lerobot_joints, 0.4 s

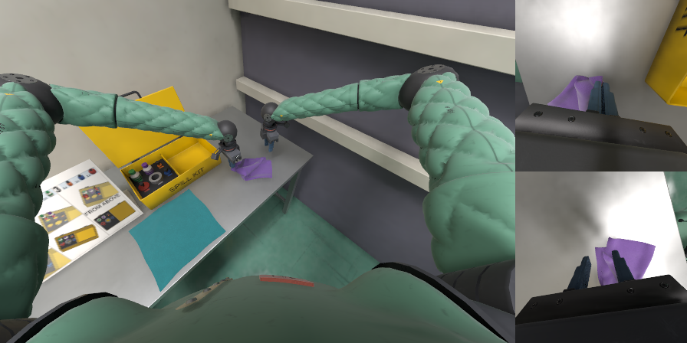R joints 89 33 -114 93 -93 65 -47, 808 -127 96, 0 0 -100, -95 -32 0, 39. L joints 90 31 -117 107 -99 64 -157, 695 69 98, 0 0 -100, 81 58 0, 2. Torso joints 800. Base. Head -5 52. Camera 142 -7 752, 61 -6 -79, -9 -100 0
{"right_j1.pos": 88.6, "right_j2.pos": 32.5, "right_j3.pos": -114.0, "right_j4.pos": 92.6, "right_j5.pos": -92.9, "right_j6.pos": 65.1, "right_j7.pos": -47.4, "right_grip.pos": 36, "left_j1.pos": 90.5, "left_j2.pos": 31.4, "left_j3.pos": -117.3, "left_j4.pos": 107.0, "left_j5.pos": -98.9, "left_j6.pos": 64.0, "left_j7.pos": -156.7, "left_grip.pos": 2, "t1.pos": 800.2, "forward.pos": 0.0, "left.pos": 0.0, "turn_left.pos": 0.0, "pan.pos": -5.2, "tilt.pos": 51.8}

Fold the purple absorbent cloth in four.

{"right_j1.pos": 87.4, "right_j2.pos": 32.0, "right_j3.pos": -113.5, "right_j4.pos": 91.7, "right_j5.pos": -93.5, "right_j6.pos": 64.9, "right_j7.pos": -31.2, "right_grip.pos": 36, "left_j1.pos": 90.5, "left_j2.pos": 31.4, "left_j3.pos": -117.3, "left_j4.pos": 107.0, "left_j5.pos": -98.9, "left_j6.pos": 64.0, "left_j7.pos": -156.7, "left_grip.pos": 5, "t1.pos": 800.2, "forward.pos": 0.0, "left.pos": 0.0, "turn_left.pos": 0.0, "pan.pos": -5.2, "tilt.pos": 51.8}
